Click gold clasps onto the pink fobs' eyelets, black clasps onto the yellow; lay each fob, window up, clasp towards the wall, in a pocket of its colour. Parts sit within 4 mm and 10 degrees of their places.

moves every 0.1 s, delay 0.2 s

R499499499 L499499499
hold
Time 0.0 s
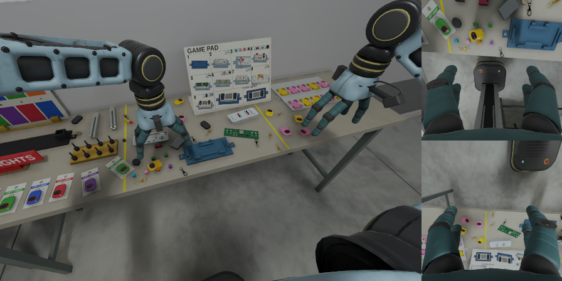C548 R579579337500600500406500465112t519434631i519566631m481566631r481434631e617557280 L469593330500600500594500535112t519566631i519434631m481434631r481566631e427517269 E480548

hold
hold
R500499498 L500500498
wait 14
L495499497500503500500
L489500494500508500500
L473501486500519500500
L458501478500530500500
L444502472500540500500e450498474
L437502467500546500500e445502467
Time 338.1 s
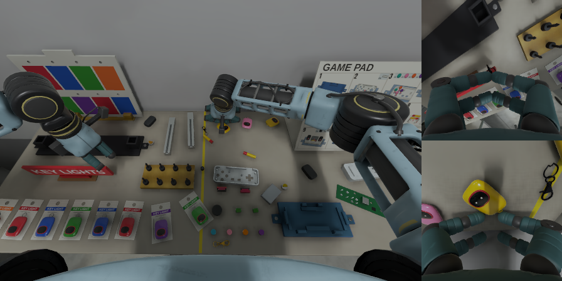C557 R512634364503593537400500507017t518483609i519516609m481516609r481484609e572566301 L425610308500600500584500446000t519506609i519492609m481494609r481507609e374551250 E500556

R501466492499506502500e506483502
R501463485497517506500r500493502e508484501
R501468478496530511500i500503501m500503501 L501499499
R501478471494542515500
R502488468493550517500
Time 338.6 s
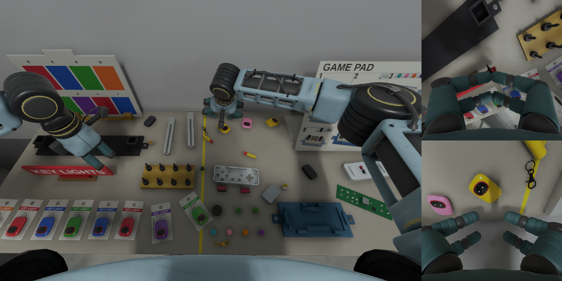C557 R512624362503593536401498515036t518474611i519526611m481526611r481474611e574561302 L425610308500600500584500446000t519506609i519492609m481494609r481507609e374551250 E500556

R502495468492555517500
R502499471492557516500e506509497
R501500477492558514500
R501500482492558513500
R501500488492559512500
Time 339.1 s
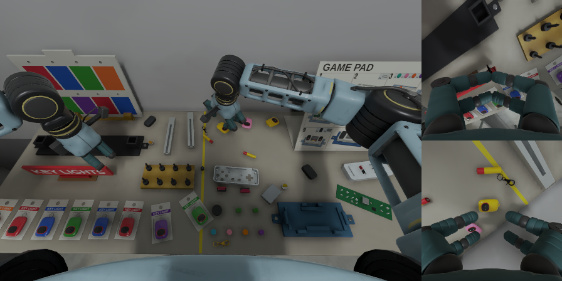C557 R512619350502597525438482576037t518473611i519527611m481527611r481473611e579562300 L425610308500600500584500446000t519506609i519492609m481494609r481507609e374551250 E500556

R502499494492559510500
R501500500492559508500e490506501
R501501506492559507500
R501505511492556505500
R501510514493551504500
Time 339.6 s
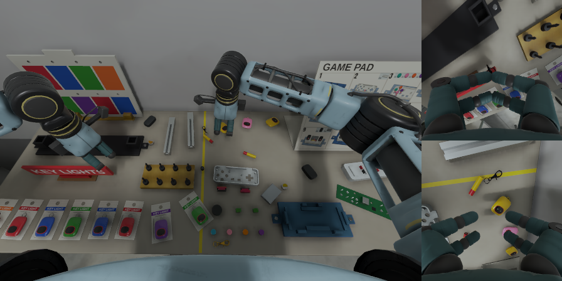C557 R512619345502599512521488597037t518473611i519527611m481527611r481473611e577567300 L425610308500600500584500446000t519506609i519492609m481494609r481507609e374551250 E500556

R502517514495539502500
R502521513497526501500
R501517510499513500500
R501511506
hold
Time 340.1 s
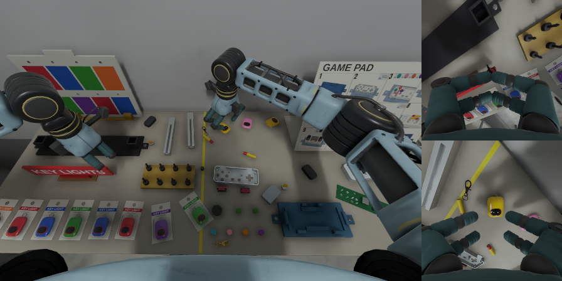C557 R512625351501600500579499561037t518473611i519527611m481527611r481473611e570570300 L425611308500600500584500446000t519506609i519492609m481494609r481507609e375551250 E500556

hold
hold
hold
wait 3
R501502500500498501500
R502505500500496501500
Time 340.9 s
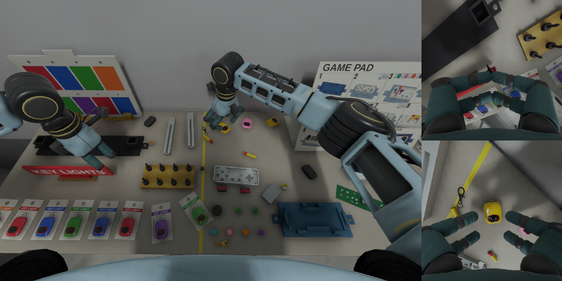C557 R512627352501600500581499559037t518473611i519527611m481527611r481473611e569571300 L425610308500600500584500446000t519506609i519492609m481494609r481507609e375551250 E500556

R503512500500493500500
R503518500500491500500
R502522500
R502522499
R501516499
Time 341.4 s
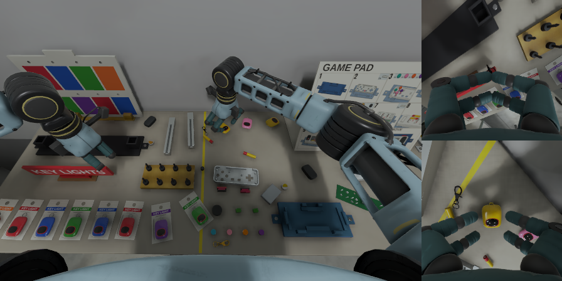C557 R513632352500600500576500565037t518473611i519527611m481527611r481473611e569572300 L425610308500600500584500446000t519506609i519492609m481494609r481507609e375551250 E500556

R501509499
hold
hold
hold
hold
Rt500499500
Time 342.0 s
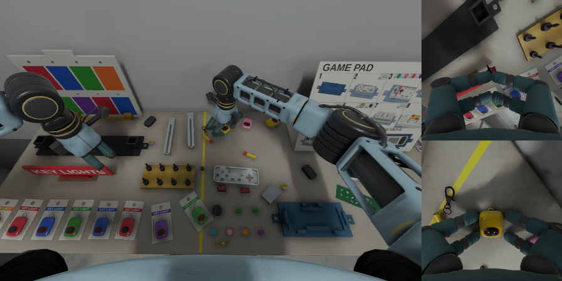C556 R513637353500600500575500567037t518473611i519527611m481527611r481473611e568575299 L425611308500600500584500446000t519506609i519492609m481494609r481507609e375551250 E500556

Rt500499501
hold
Rr500499501
Rt500499501
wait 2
R500501499
R500502499t500502498i500497498m500497498r500503498
R500503499
R500505499t500503498
Rt500504499i500496499m500496499r500504499
Rt500505500i500495500m500495500r500505500
Rt500505500i500495500m500495500r500505500
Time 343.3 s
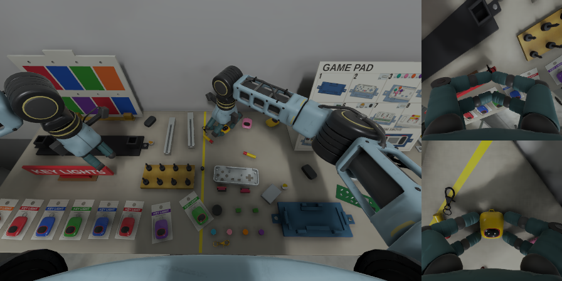C556 R513638353500600500575500567032t518476609i519524609m481524609r481476609e567575300 L425610308500600500584500446000t519506609i519492609m481494609r481507609e375551251 E500556

Rt500502499i500496498m500496498r500503498
R502503500500499500500t500507495i500489493m500489493r500511493
Rt500511491i500482487m500482487r500517487
Rr500517488
Rt500509495i500485491m500486491r500514491
Rt500506496i500490495m500491495r500510495
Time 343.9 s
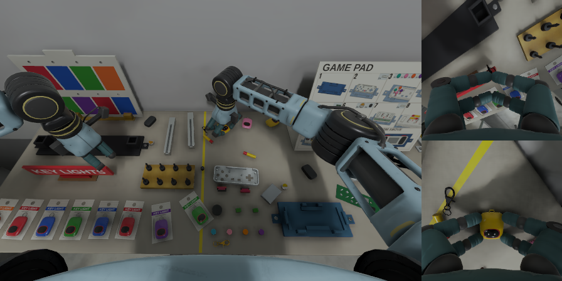C556 R513637353500600500574500567023t518480607i519519606m481518606r481481606e567575300 L425611308500600500584500446000t519506609i519492609m481494609r481507609e375551251 E500556

R501504499t500506496m500491495r500511494
Rt500507496i500489494m500490494
Ri500489493r500512493
Rt500508495i500488492m500489493r500513492 L504499500
R501503499 L508499500499500498500
R501502499i500487492m500488492r500514491 L521500501498501495500
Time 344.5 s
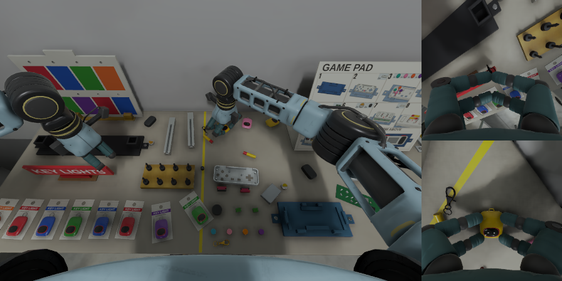C556 R512637353500600501574500567022t518480607i519519607m481518606r481481607e567575300 L425611308500600500584500446000t519506609i519492609m481494609r481507609e375551251 E500556

R501500499e499496502 L540500502496501490500
R501493499t500509494i500486490m500487491r500515490e499497502 L558500503495501486500e511497534
R502484499e503491503 L570499503494501482500e515497541
R503469498501498501500 L577499503493501480500e519497543
R505456496502494502500 L580499502493502479500
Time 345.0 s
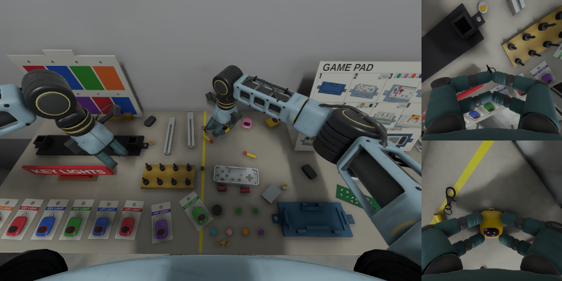C557 R513636353500600500574500567022t518481607i519519607m481518606r481481607e568574300 L440610309512599495583487445000t519506609i519492609m481494609r481507609e378550261 E500556

R510449491503485505500 L581500503493502479500
R516447486506472509500 L581500503493501479500
R523455481509462512500 L582500503493501478500
R527467478512455513500 L582500503494501478500
R528481476515452513500 L580500503494501478500e538519535
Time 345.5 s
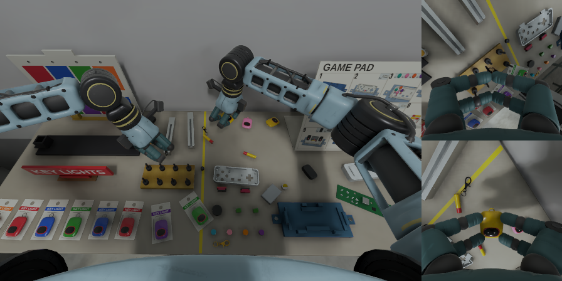C557 R515620350495600504562500578022t518481607i519519607m481518606r481481607e577568299 L470610310537592485575461446000t519506609i519492609m481494609r481507609e387551276 E500556

R528491475518451512500 L577501503494500479500
R528497475521452511500e556502457 L566504502495500482500
R529500475524453510500e552499453 L549507501497500486500
R528500475527454509500 L530508500498500491500
R528501475529455508500 L515506500
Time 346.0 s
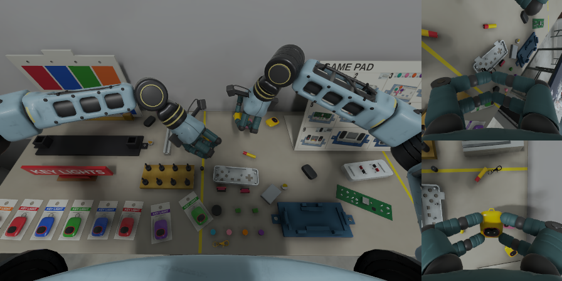C557 R525611341470594515500484599022t518481607i519519607m481518606r481481607e602568286 L503611311561576476559436450000t519506609i519492609m481494609r481507609e402559291 E500556

R526501476531457507500i500485489m500486491r500515489 L506504500
R525501477533459506500 L503502499
R516500479532464504500 L507501497
R503500484527472503500 L515501495
R487500489519481502500 L523502493
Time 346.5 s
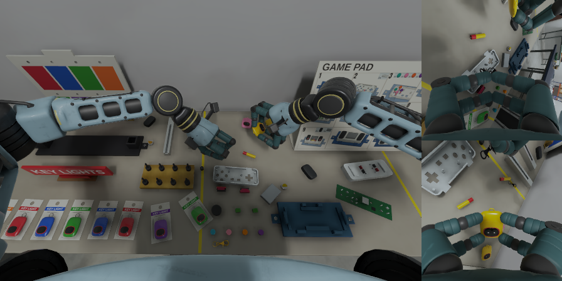C557 R537611331444579526445441558022t518481607i519519607m481518606r481481607e622564259 L512613312567570474554431451000t519506609i519492609m481494609r481507609e407564294 E500556

R475500495511489501500 L528502493
R473500498 L527501495
R479499499 L521499499
R487499499 L513498502
L507497503
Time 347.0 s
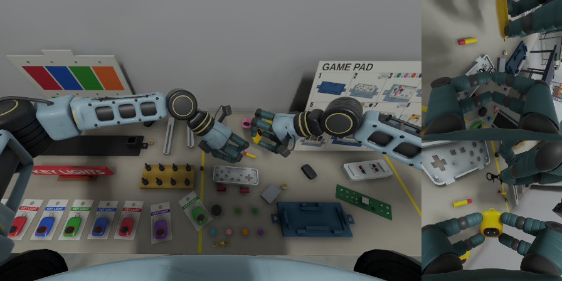C557 R532611328436571529436430531022t518481607i519519607m481518606r481481607e622566259 L521614310566570474554431451000t519506609i519492609m481494609r481507609e413564297 E500556

L503498503
hold
hold
hold
hold
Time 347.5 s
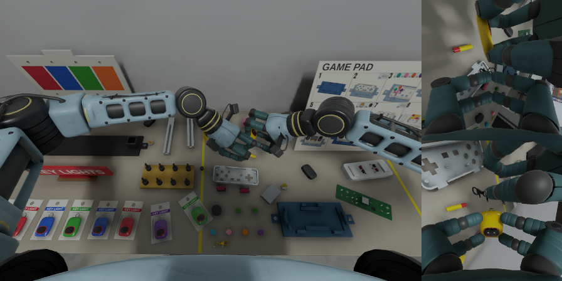C557 R529611328436571530436430530022t518481607i519519607m481518606r481481607e621567260 L525613311566570474554431451000t519506609i519492609m481494609r481507609e417564298 E500556

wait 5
R498499499 L498499499
hold
hold
hold
hold
L498498499499502501500
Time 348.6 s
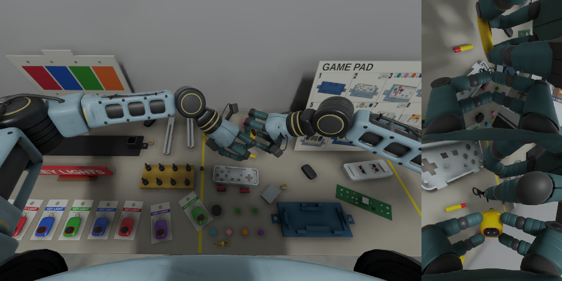C557 R528611328436571529436430530022t518481607i519519607m481518606r481481607e621567261 L525613311567570474554431451000t519506609i519492609m481494609r481507609e417564298 E500556

L497497500496504502500
L497495502493508503500
L497494503491510504500
L499495504492509503500
L501496505
L502498505
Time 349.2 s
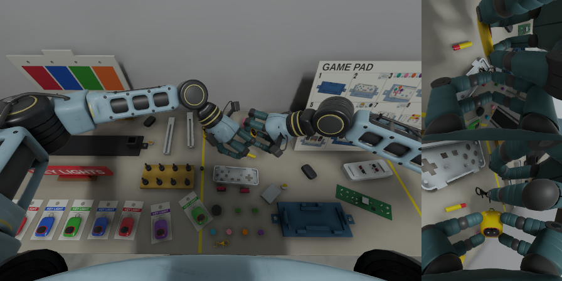C557 R528611328436571530436430530022t518481607i519519607m481518606r481481607e621567261 L524612312561570463552429452000t519506609i519492609m481494609r481507609e422565300 E500556

L501498504
L501499503
L500499502500500500500m500503498
L500499501
hold
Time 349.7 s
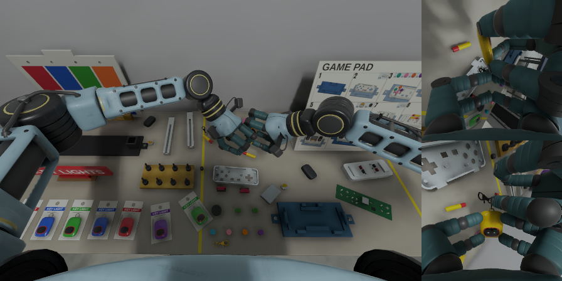C557 R529611328436571530436430530022t518481607i519519607m481518606r481481607e621567261 L524611313559569459551428453000t519507609i519493609m481494609r481507609e424565301 E500556

hold
L500499500500500501500t500496497i500505496m500505496r500494496
L500498500499500501500t500495497i500507495m500507495r500492495
L500498501497500502500t500495496r500492494
L501497502495500502500m500507495
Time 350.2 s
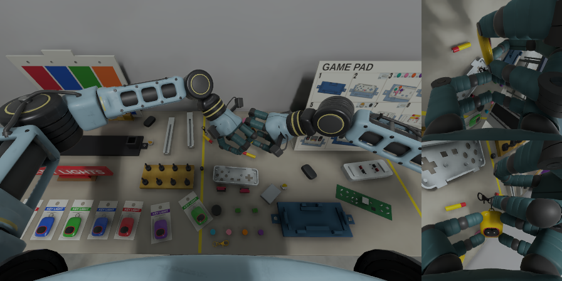C557 R529611328436571530436430530022t518481607i519519607m481518606r481481607e621567261 L524611314559569458551428453000t519507609i519493609m481495609r481506609e424565301 E500556

L502497504495500502500
L502498506
L502498506498499501500
L501498505
hold
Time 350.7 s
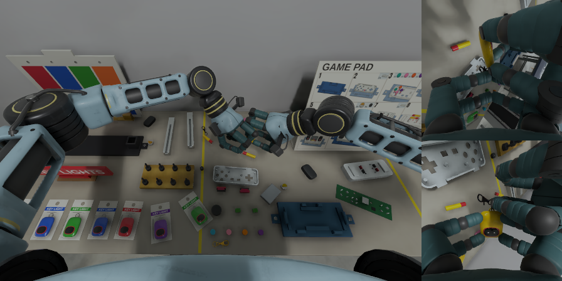C557 R529611328436571530436430530022t518480607i519519607m481518606r481481607e621567261 L525610314557568454553427457000t519506609i519493609m481495608r481506609e428565301 E500556

L501499504
hold
hold
hold
L500499502
